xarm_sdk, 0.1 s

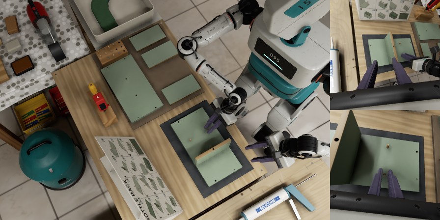R 462 -30 46, 48 -11 -87, -22 -98 0, 17. L 467 205 244, 33 -47 -82, -25 -88 40, 44. Base. Camera 937 314 1628, -22 -32 -92, -75 66 -5
right.set_servo_cartesian([462.4, -29.6, 46.5, 179.9, -29.2, -12.4])
right.set_gripper_position(115)
left.set_servo_cartesian([466.9, 205.0, 243.6, 153.8, -23.9, -4.2])
left.set_gripper_position(292)
base.move(0.0, 0.0, 0.0)

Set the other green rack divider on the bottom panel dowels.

right.set_servo_cartesian([462.9, -30.4, 58.5, 179.9, -29.2, -12.4])
left.set_servo_cartesian([467.0, 204.9, 243.6, 153.8, -23.9, -4.2])
